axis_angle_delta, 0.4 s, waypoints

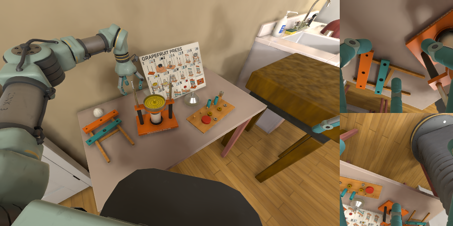R 333 -370 340, 0 0 -100, -64 77 0, 142, tips 0 -82 147, 71 41 147, -71 41 147. L 622 327 178, 1 0 -100, 30 -95 1, 77, tips 0 47 147, 40 -23 146, -40 -23 146. Base. Camera 104 15 599, 67 14 -73, 20 -98 0

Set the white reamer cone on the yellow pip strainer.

right position: 0.0 0.1 0.0
left position: -4.6 15.6 -6.4; rotation: 0.02 0.01 -1.00 23.4; gripper: 7.8; thumb: 0.0 0.0 0.0; index: 0.0 0.0 0.0; middle: -0.1 0.0 0.0
base: 0.0 0.0 0.0
